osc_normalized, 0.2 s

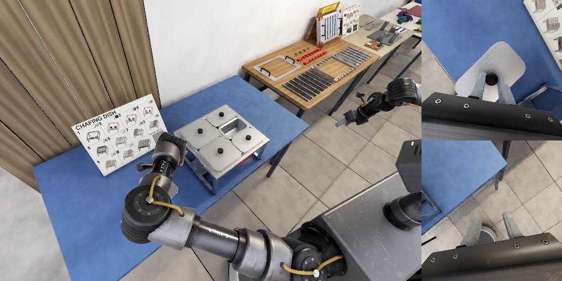R 437 -440 302, 30 -5 -95, -17 -98 0, 48. L 536 502 204, 16 26 -95, 85 -52 0, 27. Base. Camera 119 509 987, 54 -31 -78, -42 -90 7

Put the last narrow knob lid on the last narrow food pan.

[0.000, 0.000, 0.000, 0.000, 0.000, 0.000, 0.13, 0.136, -0.318, 0.130, 0.007, -0.002, -0.365, 0.75, 0.000, 0.000, 0.000]
